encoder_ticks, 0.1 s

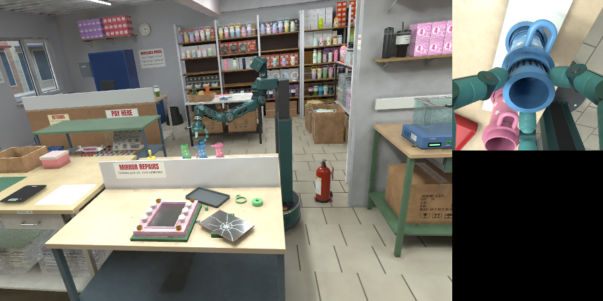R joints -33 70 52 23 -92 150, 575 369 166, -4 -4 -100, -33 -94 5, 45, tips 0 -29 152, 27 16 152, -27 16 152. Torso joints 587. Base. Camera 333 2420 827, 3 -94 -35, -100 1 -9
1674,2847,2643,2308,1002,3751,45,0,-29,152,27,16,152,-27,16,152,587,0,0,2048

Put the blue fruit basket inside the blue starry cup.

1674,2825,2649,2307,1018,3744,30,0,-18,149,10,11,147,-11,11,147,587,0,0,2048
